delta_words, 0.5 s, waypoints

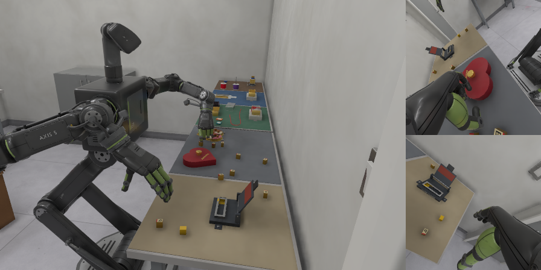R -134 408 606, 0 100 -1, 99 0 -16, 96, tips 15 -12 123, 21 106 124, 4 106 125, -13 107 122, -28 104 102. L 11 550 1259, 0 100 0, 6 0 100, 24, tips 17 -20 106, 17 -75 107, 6 -44 74, -10 -41 66, -22 -39 60. Base. Camera 611, 1 38 92, 100 -3 0

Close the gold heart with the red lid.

R right 1 down 1 near 1 tipaway 0t500500500 L left 12 near 97 cw 34 open 1t499501500i500500500m500500500r500500500l500500500 B500500500
